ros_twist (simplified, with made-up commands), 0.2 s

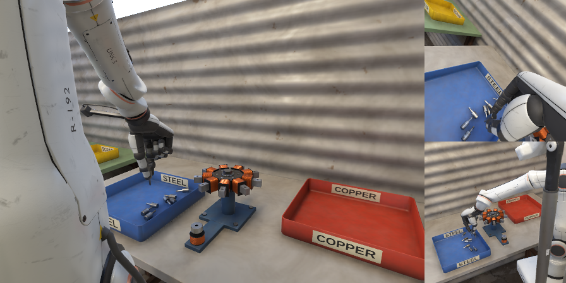R 404 406 153, 0 -1 -100, 83 56 0, 0, tips 21 51 176, 23 81 178, 9 63 89, -14 60 80, -31 59 72. Base. Camera 33 -207 414, 71 66 -24, 67 -74 -3

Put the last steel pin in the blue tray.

twist: {linear: {x: -0.041, y: 0.108, z: -0.108}, angular: {x: 0.01, y: -0.01, z: -0.57}}
gripper: {position: 0.000}
thumb: {thumb_x: 0.000, thumb_y: 0.000, thumb_z: 0.000}
index: {index_x: 0.000, index_y: 0.000, index_z: 0.000}
middle: {middle_x: 0.000, middle_y: 0.000, middle_z: 0.000}
ring: {ring_x: 0.000, ring_y: 0.000, ring_z: 0.000}
little: {little_x: 0.000, little_y: 0.000, little_z: 0.000}
cmd_vel: {linear: {x: 0.000, y: 0.000}, angular: {z: 0.00}}
